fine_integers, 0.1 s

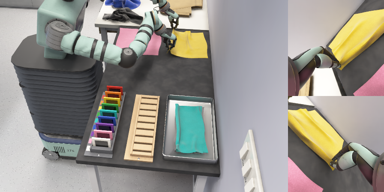R 598 32 36, 1 1 -100, 100 -2 1, 0, tips 13 31 103, 14 43 104, 6 38 52. L 606 242 37, 0 0 -100, -100 3 0, 0, tips 12 -40 105, 13 -52 105, 5 -39 53. Base. Camera 594 -1307 973, -7 71 -70, 100 10 0
59792,3175,3622,22446,21966,139,0,1314,3139,10346,1421,4333,10400,577,3774,5249,60634,24201,3686,21868,-22505,-34,0,1243,-3959,10466,1304,-5216,10489,507,-3864,5330,0,0,0

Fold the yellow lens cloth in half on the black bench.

59932,3172,4443,22450,21965,126,0,1416,3824,10130,1516,3763,10180,576,3778,5242,60749,24292,4490,21870,-22499,-54,0,1360,-5176,10075,1404,-4464,10249,506,-3840,5261,-2,5,0
